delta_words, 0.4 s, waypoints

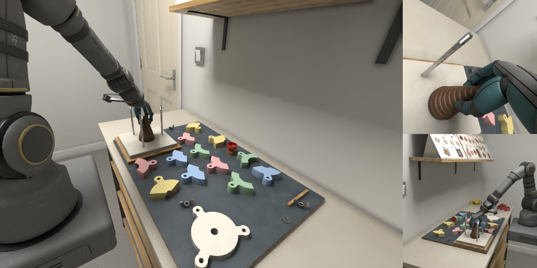R -212 296 672, 7 100 1, 26 -3 96, 25, tips 13 19 104, 18 57 106, 3 57 105. Base. Camera 409, 2 45 90, 100 -5 0

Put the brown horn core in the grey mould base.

R up 5 near 1 tipaway 0 open 3t500498500i500502500m500501500 B500500500
